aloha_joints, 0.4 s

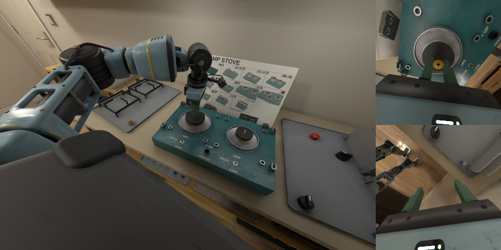R joints 121 71 -73 125 -73 108 -3, 366 -329 219, 0 1 -100, 87 -50 -1, 76. L joints 122 45 -94 96 -84 91 156, 522 244 133, 0 0 -100, -97 -26 0, 24. Torso joints 440. Base. Head 34 46. Camera 162 45 473, 58 38 -72, 55 -83 0
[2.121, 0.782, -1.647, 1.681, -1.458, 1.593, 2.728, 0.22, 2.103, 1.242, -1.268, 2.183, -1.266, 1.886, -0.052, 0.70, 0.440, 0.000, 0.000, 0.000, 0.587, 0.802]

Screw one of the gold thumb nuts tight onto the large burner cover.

[2.097, 0.787, -1.655, 1.690, -1.479, 1.569, 2.732, 0.11, 2.103, 1.242, -1.268, 2.183, -1.266, 1.886, -0.051, 0.70, 0.440, 0.000, 0.000, 0.000, 0.586, 0.802]
